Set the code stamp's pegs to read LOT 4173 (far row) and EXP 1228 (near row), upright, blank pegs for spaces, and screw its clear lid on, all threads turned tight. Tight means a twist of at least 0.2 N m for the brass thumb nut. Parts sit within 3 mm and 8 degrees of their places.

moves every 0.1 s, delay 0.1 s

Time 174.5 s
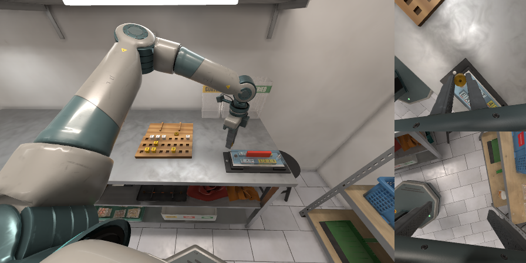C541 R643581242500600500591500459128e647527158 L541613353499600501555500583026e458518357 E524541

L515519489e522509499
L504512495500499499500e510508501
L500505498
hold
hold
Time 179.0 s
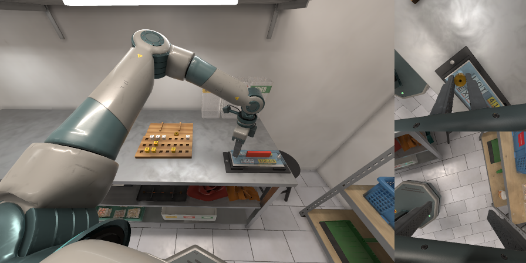C541 R643582242500600500591500459128e647527158 L546621349500600500551500586026e467521357 E524541

L498502500
hold
L498503499
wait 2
L498500500
L499500500
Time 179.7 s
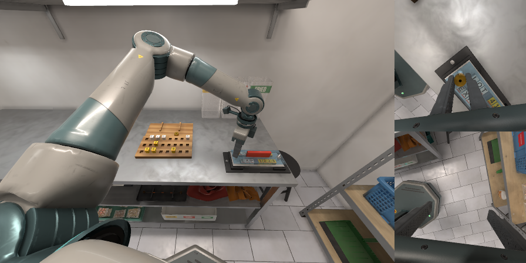C541 R643582242500600500591500459128e647527158 L546622348500600500551500586026e467521357 E524541

hold
L499502500
L499502500500500499500
L499503499
L499502499
L499502499
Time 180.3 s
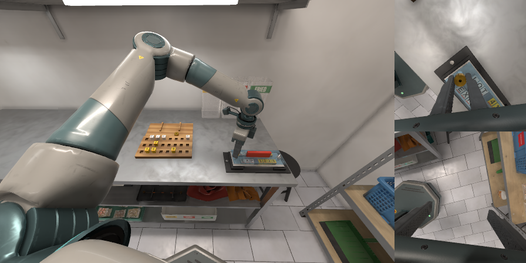C541 R643581242500600500591500459128e647527158 L546623348501600500551500586026e468522357 E524541

L499502499
L499502500
L499503500
L499502500
L499503500499500500500
